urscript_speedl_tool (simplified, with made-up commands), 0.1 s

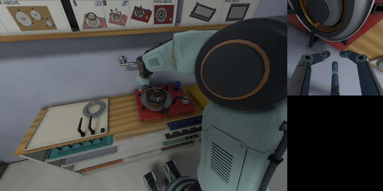R -8 427 528, -8 88 46, -97 3 -24, 29, tips 0 -23 146, 19 11 146, -20 11 147. Base. Head -23 45. Camera 584, 0 71 71, 100 0 0

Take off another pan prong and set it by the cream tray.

speedl(in_tool([-0.080, -0.203, 0.063, -0.09, -0.19, 0.03]), a=5)
rq_move(203)
set_thumb([0.000, 0.000, 0.000])
set_index([0.000, 0.000, 0.000])
set_middle([0.000, 0.000, 0.000])
set_base([0.000, 0.000, 0.00])
set_head([0.00, 0.00])
